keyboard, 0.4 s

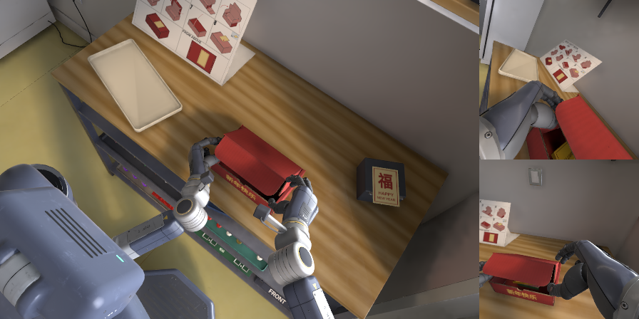R 170 866 343, -26 80 54, 70 -24 68, 51, tips 15 14 125, 24 80 125, 7 79 125, -10 40 66, -21 39 60. L 23 960 518, 69 33 64, 66 8 -75, 0, tips 15 -40 124, 24 -54 125, 6 -52 125, -10 -43 56, -22 -42 51. Base. Camera 1889, 7 89 44, 100 -8 0

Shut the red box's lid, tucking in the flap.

R> a58 r5 w73 k7 q18 l15 x1
